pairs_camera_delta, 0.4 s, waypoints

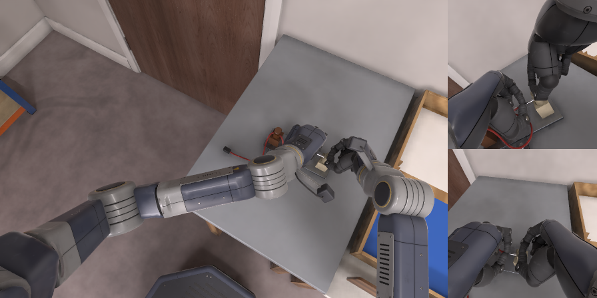R 250 20 715, -49 13 86, 61 -66 44, 0, tips 18 40 105, 21 49 106, 7 44 66, -10 42 59, -22 41 53. L 226 7 739, 36 23 91, -51 86 -1, 0, tips 18 -38 106, 19 -51 108, 7 -45 63, -10 -43 56, -22 -42 51. Base. Camera 1493, -4 -39 -92

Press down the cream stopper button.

R: position x=+0 y=+1 z=+3 rotation rx=-0.2 ry=-0.1 rz=+0.1 thumb thumb_x=+1 thumb_y=+9 thumb_z=-4 index index_x=+0 index_y=-7 index_z=-4 middle middle_x=+0 middle_y=+1 middle_z=-4 ring ring_x=+0 ring_y=+0 ring_z=-2 little little_x=+0 little_y=+1 little_z=-2 | L: position x=+14 y=+7 z=-4 rotation rx=+0.0 ry=+0.0 rz=+0.0 thumb thumb_x=+1 thumb_y=-9 thumb_z=-5 index index_x=+2 index_y=+9 index_z=-7 middle middle_x=+0 middle_y=+1 middle_z=+0 ring ring_x=+0 ring_y=+0 ring_z=+0 little little_x=+0 little_y=+0 little_z=+0 | base forward=+0 left=+0 turn_left=+0.0
